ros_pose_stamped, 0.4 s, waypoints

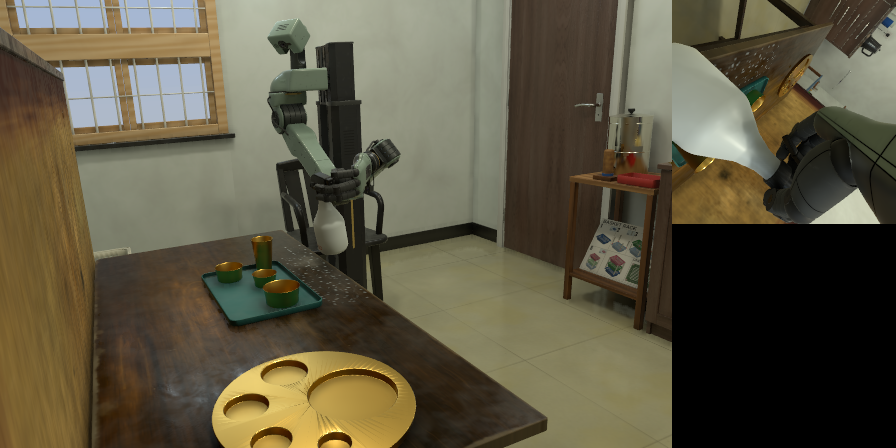R 156 719 931, 100 -5 -7, 4 98 -21, 35, tips 22 30 149, 30 91 149, 9 76 150, -13 49 74. Base. Camera 482 2033 1185, -26 -93 -25, -96 28 -5
pose: {position: {x: 0.1555, y: 0.7195, z: 0.9312}, orientation: {x: -0.056, y: 0.729, z: -0.089, w: 0.677}}
gripper: {position: 0.0348}
thumb: {thumb_x: 0.0223, thumb_y: 0.0299, thumb_z: 0.1488}
index: {index_x: 0.0304, index_y: 0.0911, index_z: 0.1495}
middle: {middle_x: 0.0086, middle_y: 0.0764, middle_z: 0.1500}
ring: {ring_x: -0.0134, ring_y: 0.0485, ring_z: 0.0742}
base: {forward: 0.0000, left: 0.0000, turn_left: 0.000}

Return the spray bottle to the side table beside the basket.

pose: {position: {x: 0.1555, y: 0.7196, z: 0.9322}, orientation: {x: -0.057, y: 0.730, z: -0.089, w: 0.675}}
gripper: {position: 0.0000}
thumb: {thumb_x: 0.0258, thumb_y: 0.0586, thumb_z: 0.1404}
index: {index_x: 0.0292, index_y: 0.0746, index_z: 0.1471}
middle: {middle_x: 0.0075, middle_y: 0.0607, middle_z: 0.1430}
ring: {ring_x: -0.0134, ring_y: 0.0496, ring_z: 0.0712}
base: {forward: 0.0001, left: 0.0000, turn_left: 0.000}
